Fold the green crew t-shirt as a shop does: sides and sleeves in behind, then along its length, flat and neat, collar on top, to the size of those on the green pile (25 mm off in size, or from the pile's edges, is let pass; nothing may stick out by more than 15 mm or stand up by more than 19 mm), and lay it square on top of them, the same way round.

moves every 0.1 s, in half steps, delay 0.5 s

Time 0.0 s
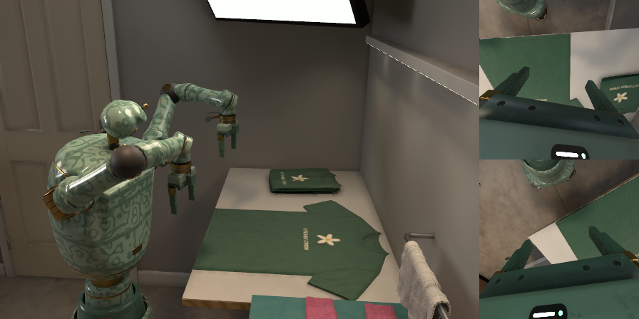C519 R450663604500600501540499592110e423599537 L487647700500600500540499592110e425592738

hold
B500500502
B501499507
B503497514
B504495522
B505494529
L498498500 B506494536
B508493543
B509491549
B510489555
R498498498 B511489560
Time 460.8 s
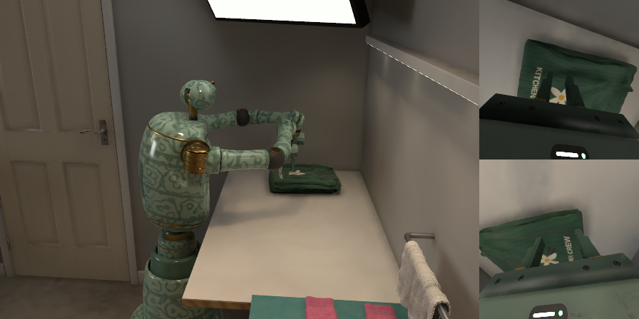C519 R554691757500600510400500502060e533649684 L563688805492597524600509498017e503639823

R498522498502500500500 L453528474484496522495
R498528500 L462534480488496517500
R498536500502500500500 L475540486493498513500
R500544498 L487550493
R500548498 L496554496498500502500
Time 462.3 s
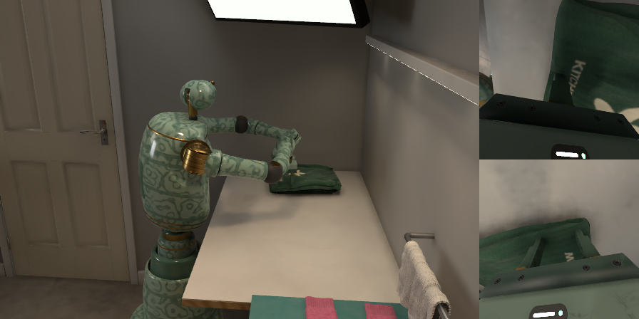C519 R553710757500599514400500502060e531663681 L544709795463593504593538497000e502650825

R500458502508500499500 L498458504504502500500
R498452504508500499500 L499450506504502500500
R499454512510500499500 L501454514508504499500
R500466522514500501500 L500466524514504501500
R499478532518500500500 L501478534520506500500
R500488538520500500500 L500486542522508500500
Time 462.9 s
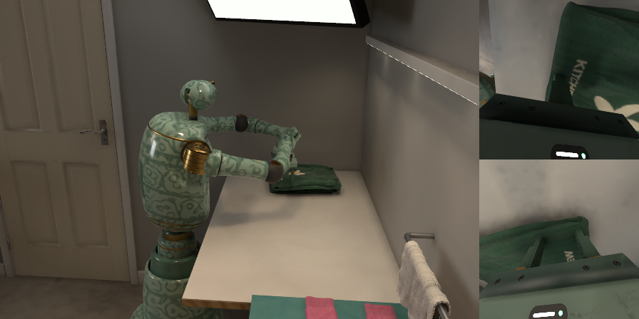C519 R554705758500599517400500502060e532661680 L544704795463593506593537497000e502647826

R498492544520500500500 L501490546524510500500
R500492542520500498500 L500490544524510500500
R501492534516500498500 L500492536520510500500
R500496524512500499500 L501494526516506498500
R499496512508500499500 L499496514508502499500
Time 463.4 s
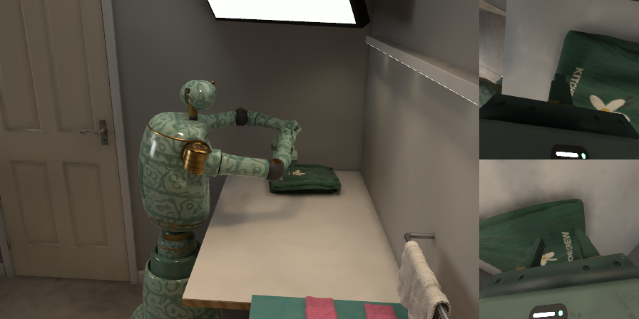C519 R554697764500595530400500502060e532660680 L545697802464591520593538498000e502639826

R498498504
hold
hold
R498510500 L500510500
R498520502 L500522500
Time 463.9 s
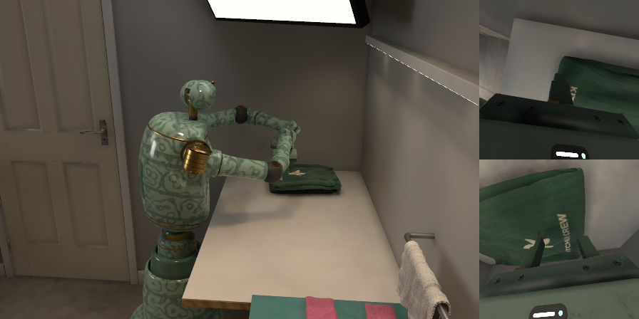C519 R554696772501591542400500502060e531663682 L545695811466587536593537498000e502637826

R498530504 L502532500500502498500
R498536504 L502536498
R498540502 L502538498500500498500
R500538502 L502538498
R500530502 L502532500500500498500
R498522502 L502522500
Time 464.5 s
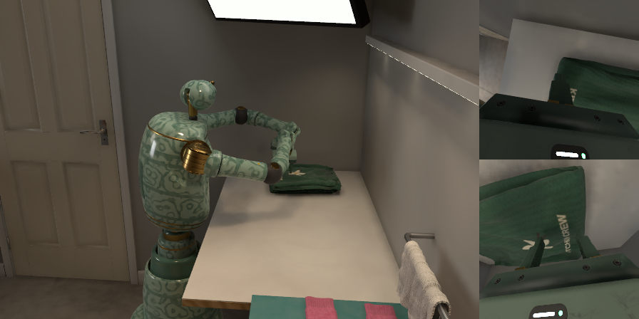C519 R554698772501591542400500502060e531665682 L545697811466586537593538498000e502639826

R498512502 L500512500
hold
hold
hold
hold
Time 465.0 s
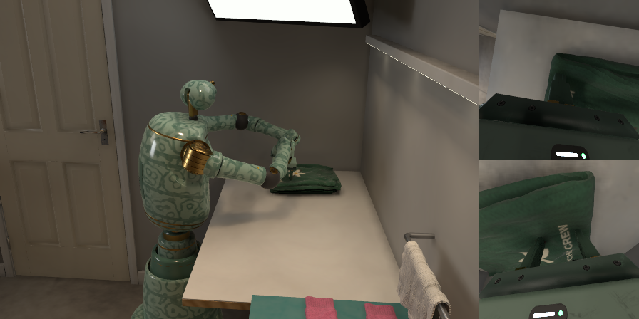C519 R554708774501591542400500502060e529670683 L546707811467587537593536498000e502646825

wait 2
R500482498 L500480500
R500462496 L502460500500500498500
R501442494 L504442498500500496500
R503436488498500500500 L508434497501500494513
R511448465494500501500 L522436496501500488500
R519466444490500501500 L535446492500500480512
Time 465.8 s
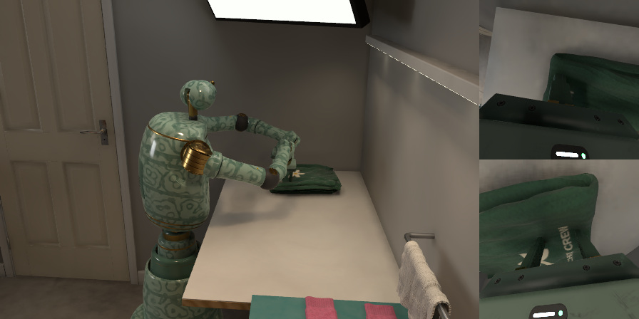C519 R554709774501591542400500502060e529670683 L546708811467587537593536498000e502646825

R522474434488500501500 L543452490502500476500
R522474434488500501500 L543452488502500476511
R522480434488500499500 L541452490500500478500
R522490434488500499500 L541456490500500478511
R520510436488500501500 L539464490500500478500
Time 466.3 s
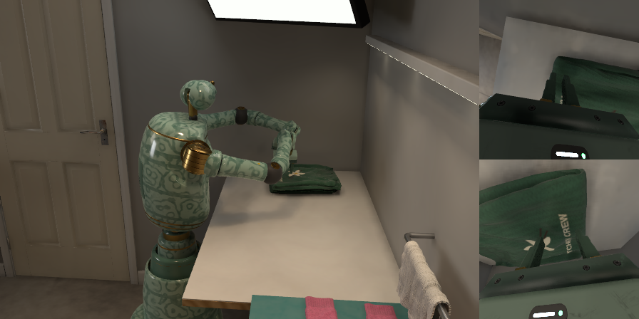C519 R555696768501592540400500503060e532662679 L549693810474589537596529497024e502636825

R520526438488500501500 L539470488500500478510
R520534438488500501500e497518466 L539472488500502478500
R520536438488500501500 L537474490500502478504
R515546448490500501500 L527480493500500484500
R512552461492500499500 L518488494501500490500
